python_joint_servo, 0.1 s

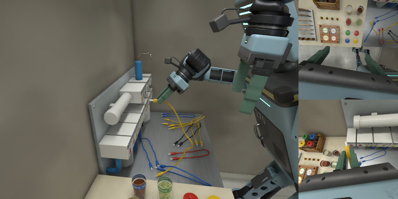R joints 119 6 -70 94 54 -95 66, 556 62 435, 68 17 -71, 25 -97 1, 14. L joints 19 128 43 104 -45 102 -151, 355 331 561, 13 -2 -99, -17 -99 0, 110. Torso joints 435. Base. Camera 496 689 693, 15 -91 -38, -99 -15 -3
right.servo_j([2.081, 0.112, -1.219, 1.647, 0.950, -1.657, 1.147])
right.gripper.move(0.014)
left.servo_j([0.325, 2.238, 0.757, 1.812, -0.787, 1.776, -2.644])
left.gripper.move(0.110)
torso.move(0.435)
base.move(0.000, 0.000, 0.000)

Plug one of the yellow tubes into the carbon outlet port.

right.servo_j([2.211, 0.049, -1.200, 1.518, 0.951, -1.750, 1.201])
right.gripper.move(0.000)
left.servo_j([0.328, 2.238, 0.759, 1.810, -0.786, 1.778, -2.644])
